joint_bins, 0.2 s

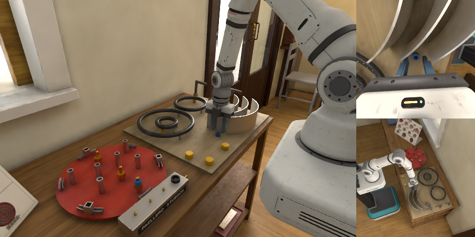R joints 27 48 119 0 13 60, 453 -197 48, -1 0 -100, -100 -6 1, 37. Torso joints 576. Base. Camera 96 593 535, 52 -72 -46, -81 -59 0

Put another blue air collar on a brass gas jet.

128 135 125 128 124 128 86 128 128 128 128
